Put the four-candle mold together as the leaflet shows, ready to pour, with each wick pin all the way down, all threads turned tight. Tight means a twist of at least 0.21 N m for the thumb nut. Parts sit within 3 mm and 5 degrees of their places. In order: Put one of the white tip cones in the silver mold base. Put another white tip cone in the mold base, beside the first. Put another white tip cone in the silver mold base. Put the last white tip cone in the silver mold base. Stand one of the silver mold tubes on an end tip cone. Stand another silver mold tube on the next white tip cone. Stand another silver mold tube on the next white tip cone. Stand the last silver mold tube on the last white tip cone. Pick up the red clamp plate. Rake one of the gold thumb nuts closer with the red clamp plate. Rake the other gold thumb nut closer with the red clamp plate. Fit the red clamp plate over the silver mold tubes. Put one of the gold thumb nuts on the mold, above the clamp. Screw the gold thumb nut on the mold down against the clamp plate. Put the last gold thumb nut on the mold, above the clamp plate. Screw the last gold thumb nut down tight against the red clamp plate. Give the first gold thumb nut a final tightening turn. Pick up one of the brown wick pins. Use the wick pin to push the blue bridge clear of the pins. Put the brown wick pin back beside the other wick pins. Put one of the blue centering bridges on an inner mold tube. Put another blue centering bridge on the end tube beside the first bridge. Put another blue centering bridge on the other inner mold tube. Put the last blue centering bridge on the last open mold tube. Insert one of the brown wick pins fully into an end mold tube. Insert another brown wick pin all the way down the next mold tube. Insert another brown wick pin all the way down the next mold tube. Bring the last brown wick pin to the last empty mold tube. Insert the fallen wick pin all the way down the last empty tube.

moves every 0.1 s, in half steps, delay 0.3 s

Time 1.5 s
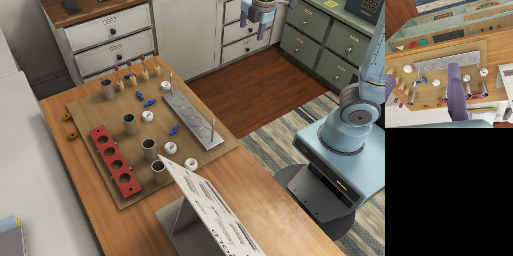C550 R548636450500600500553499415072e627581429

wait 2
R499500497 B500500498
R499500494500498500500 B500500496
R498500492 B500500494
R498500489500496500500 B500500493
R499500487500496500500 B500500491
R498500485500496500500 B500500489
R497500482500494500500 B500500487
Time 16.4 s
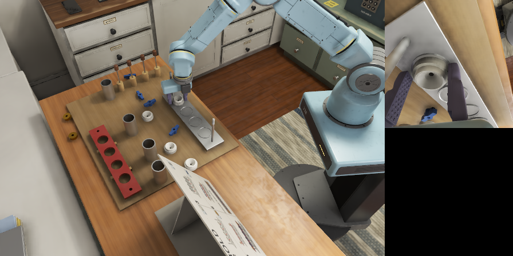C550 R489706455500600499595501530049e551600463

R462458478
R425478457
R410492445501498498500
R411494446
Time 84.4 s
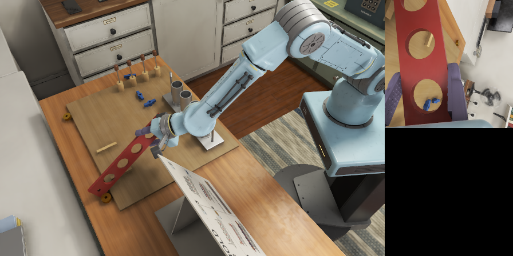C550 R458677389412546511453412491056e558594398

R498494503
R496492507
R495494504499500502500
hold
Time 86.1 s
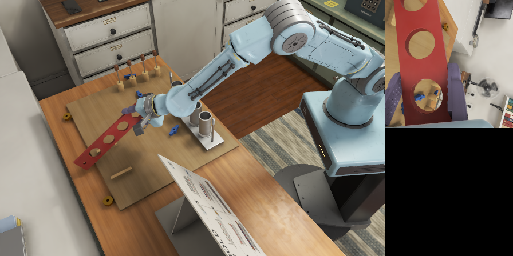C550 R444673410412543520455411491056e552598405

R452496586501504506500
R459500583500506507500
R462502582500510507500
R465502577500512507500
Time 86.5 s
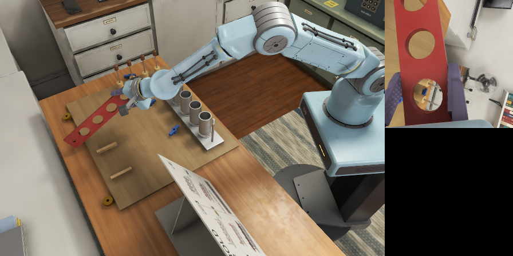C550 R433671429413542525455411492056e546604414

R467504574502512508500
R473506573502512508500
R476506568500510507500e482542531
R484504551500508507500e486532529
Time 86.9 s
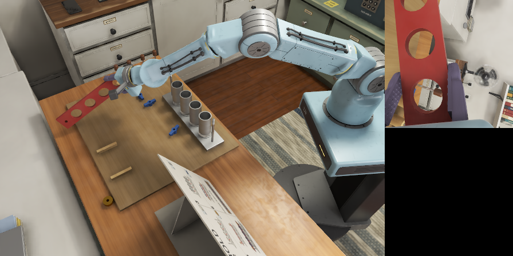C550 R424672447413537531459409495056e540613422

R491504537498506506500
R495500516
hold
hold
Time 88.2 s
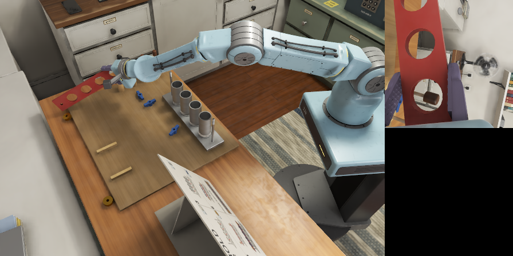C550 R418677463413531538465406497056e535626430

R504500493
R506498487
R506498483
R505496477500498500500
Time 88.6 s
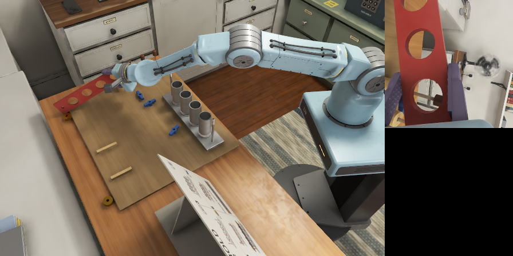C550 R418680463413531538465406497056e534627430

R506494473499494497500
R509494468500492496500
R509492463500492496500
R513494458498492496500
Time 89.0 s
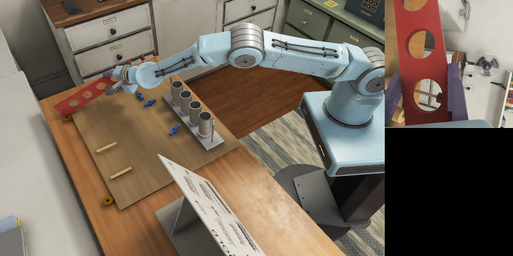C550 R419679459413531538465406497056e535625427

R514494459498492496500
R518496461499494497500
R518496461498494499500
R520496458497494498500
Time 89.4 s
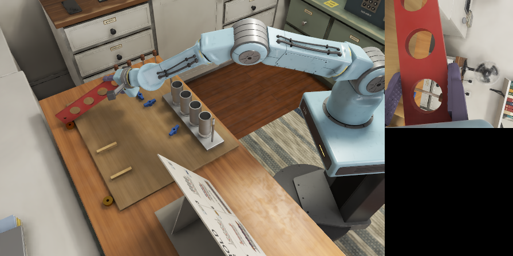C550 R421679452412535533462408495056e537620425

R521496456498494496500
R522494455
R522494457501498498500
R521494459501496498500e513480480
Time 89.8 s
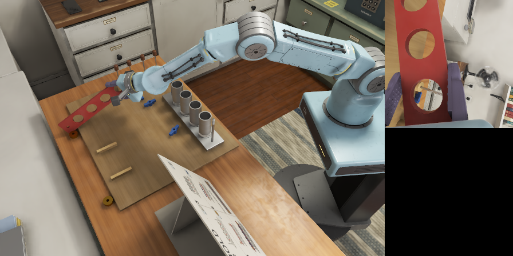C550 R425678443412538528459409494056e539614422

R518496464499496497500e511482486
R512496474e508488488
R509498482e505492492
Re502496497
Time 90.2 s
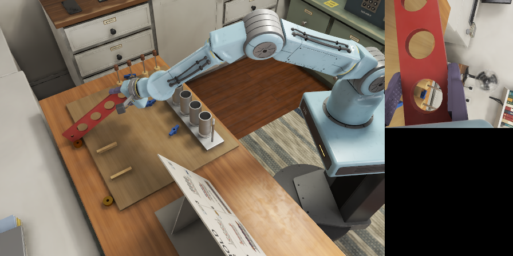C550 R430677433412539526457410492056e543609416

R501498498
R500498500500500500500
hold
R500498500
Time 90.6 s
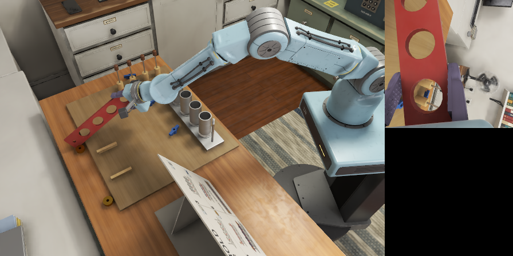C550 R433677429412540525456410492056e544608414

hold
R503498495
R509498487
R516498475
R520498465498498499500
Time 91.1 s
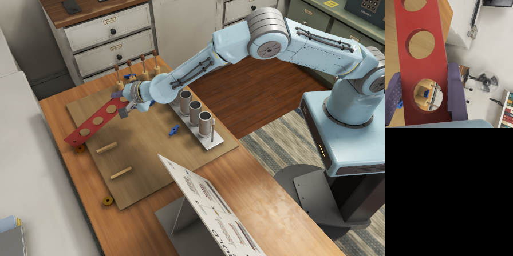C550 R433677429412541525456411492056e544608414

R524498458
R527498458497498501500
R529498454e517482485
R528496456498498499500
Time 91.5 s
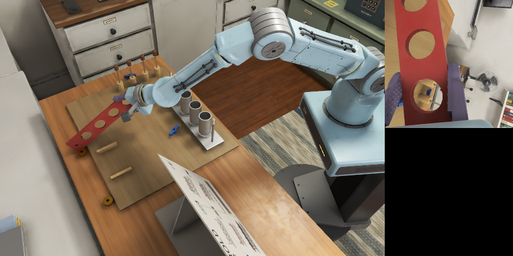C550 R436677424412541525456411492056e546606410

R529498454
R529498454499498502500
R528498456499498502500
R528498456
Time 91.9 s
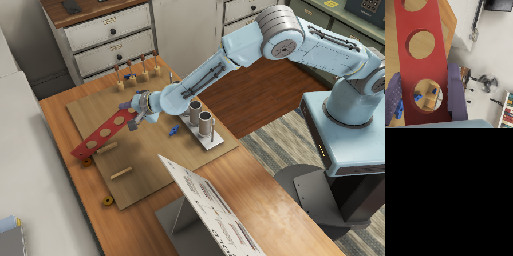C550 R442676415412542523455411492056e550602406

R527500453498498499500
R527500453
R527498458
R526498460499498502500
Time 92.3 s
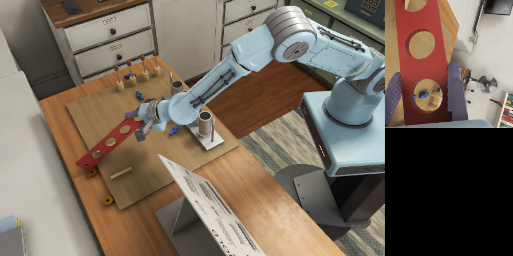C550 R448676405412542523456411492056e554599399

R519500470
R512500481
R505498492
R500496500
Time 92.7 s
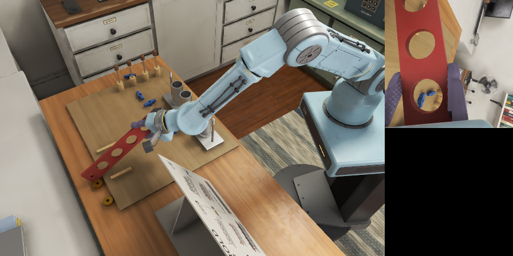C550 R454676396412542522455411491056e558597394

R497494505
R494492506
hold
hold
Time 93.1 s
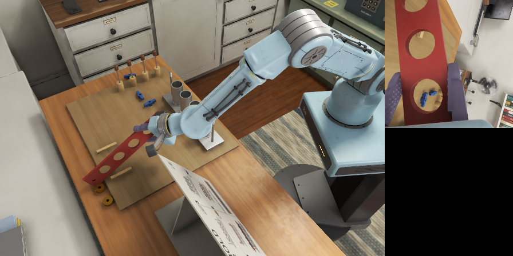C550 R456676393412542521455411491056e559597392

hold
R503484502496504502500
R508472505492508505500
R518476509486516507500
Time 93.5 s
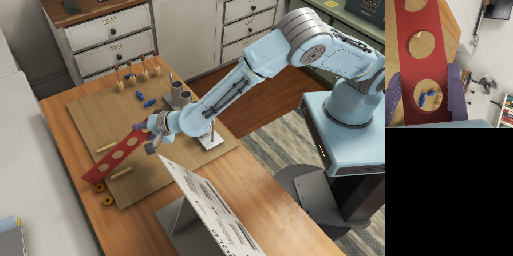C550 R455675394412542521455411491056e559597393

R525488516479524510500
R528492516475526513500e507486507
R530494517475526513500
R529496518475526513500
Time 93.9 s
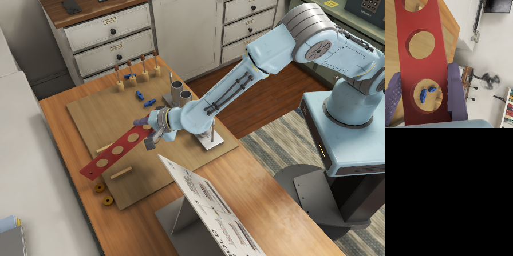C550 R457671396412541525457410500056e561594393

R528496516475526513500
R530494517475528513500
R530494517475528513500
R528496516476526511500
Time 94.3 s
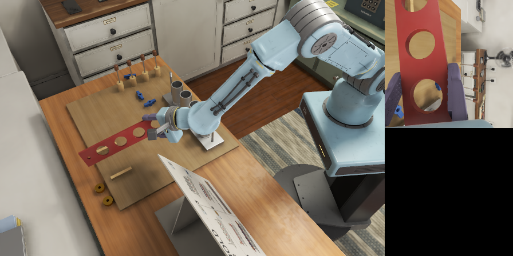C550 R463670399415539535468408524056e563591394

R528498516476526511500
R530496517475526513500
R530496517475526513500
R530496517477526514500
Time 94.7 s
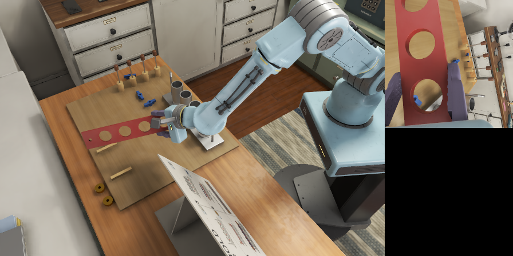C550 R470670403420539545483413546056e565589394

R530498517477528514500
R532498516475528513500
R533498519475526513500
R533500519475526513500
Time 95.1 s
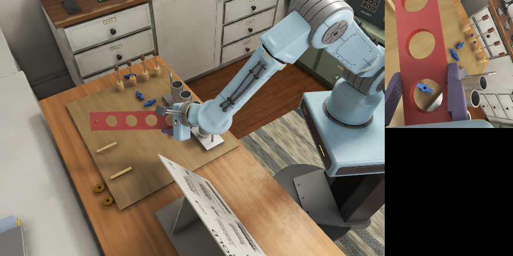C550 R476669407426542553502422563056e566586395

R531500518475526513500
R532500516477526514500
R534500517477526514500
R536502518475528513500
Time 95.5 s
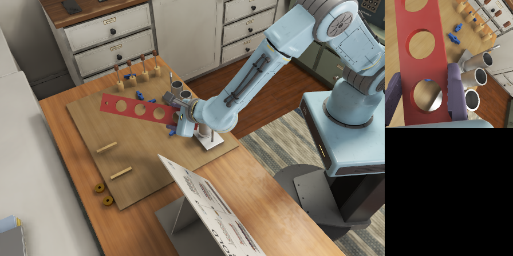C550 R484669411435546560523437574056e568583398

R534502517475526513500
R534504517478526512500
R537504516478526512500
R537504516475526513500
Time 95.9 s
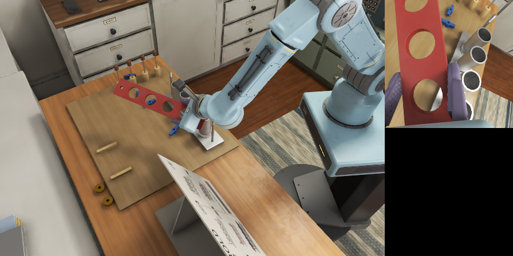C550 R491669415443552563544454577056e570580401

R536504518475526513500
R536504518477528514500
R536504518477528514500
R535504515477526514500
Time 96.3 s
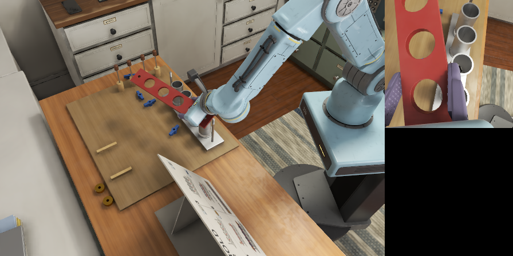C550 R499671419451560564562472573056e573577405

R535506515478524512500
R526514512483518508500
R515520507490512505500e491502511
R505514503
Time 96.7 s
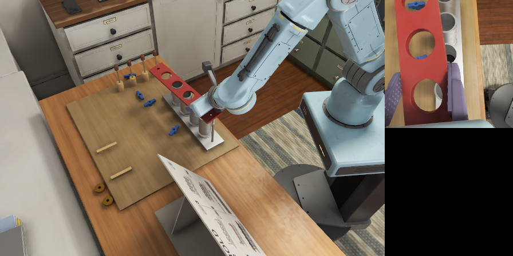C550 R506672422458566562577489563056e575573410

R502504501
R501498498503500502500
hold
hold
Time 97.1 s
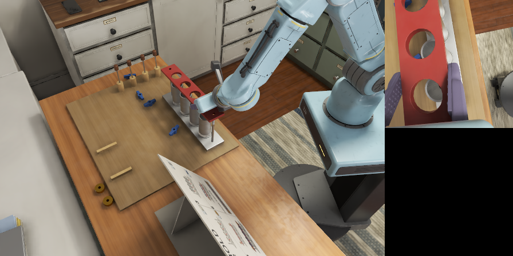C550 R511675425462571559584500554056e575572412

R499502502
R499508502503500502500
R500510500505500503500
R500508500505500503500
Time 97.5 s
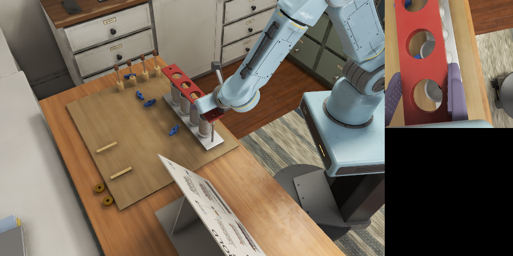C550 R511675425462570560584500554056e575572412

hold
hold
R500500500502500501500
hold
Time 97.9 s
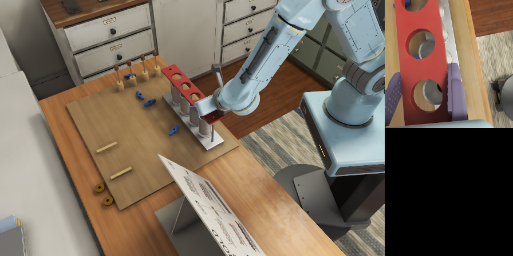C550 R511677425461569561584500554056e573574410

hold
R501502498
R501506498
R499510497
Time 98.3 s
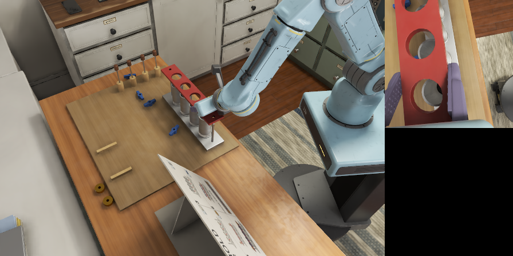C550 R510678425461568562584499554056e573574410

R500512500
R500520500
R500526500
R500524500
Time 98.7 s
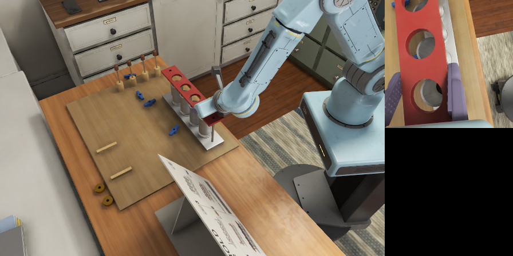C550 R511679425461568562584499554056e572575409

R500514500
R500508500
hold
hold
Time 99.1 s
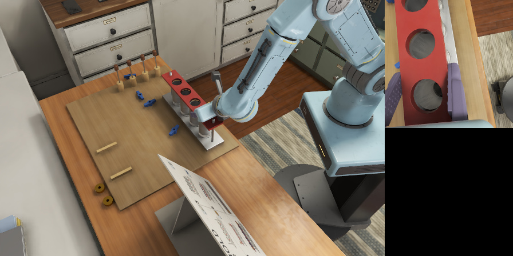C550 R511684425461568562584499554056e569578408

R500502500
R502498501
hold
hold
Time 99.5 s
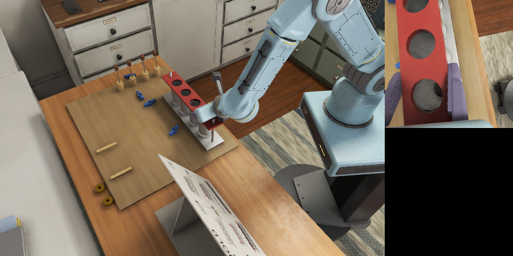C550 R511685425460568562584501554056e569578408

R500502500
R500506500
R501506498
hold
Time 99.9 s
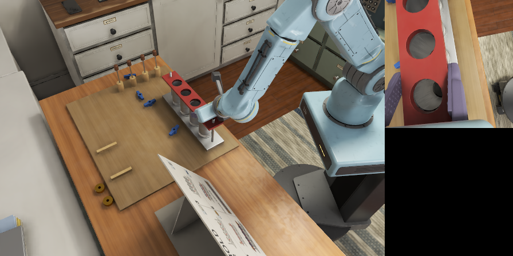C550 R511685425461568562584500554056e569578408

hold
R500502500499500497510
R502502501498500496508
hold
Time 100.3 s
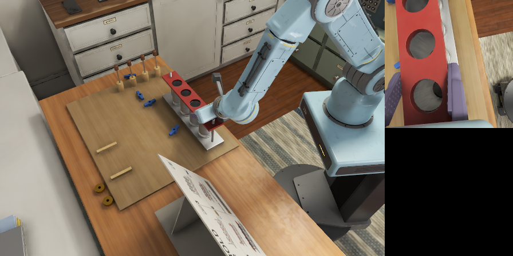C550 R511685425460567562584500554056e568579407

hold
hold
hold
R502496501
